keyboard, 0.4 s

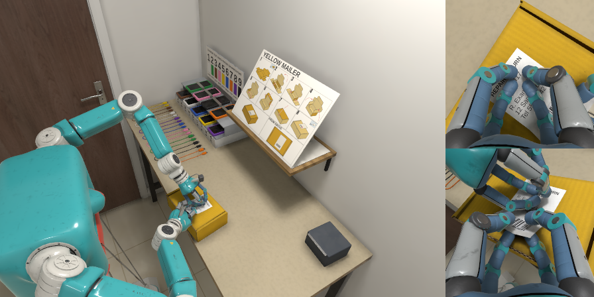R -138 946 727, 26 44 86, 38 77 -51, 20, tips 0 -17 123, 17 0 123, 0 17 124, -19 0 125. L -87 958 782, 57 79 -23, 27 -45 -85, 12, tips 0 13 123, 13 0 123, 0 -12 123, -14 0 123. Base. Camera 1900, 0 65 76, 100 0 0

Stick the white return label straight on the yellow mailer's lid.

R> d10 r13 s37 i6 q9 l4 x1 ring 1 0 -1 L> a15 f1 s10 z9 ring 0 0 -1
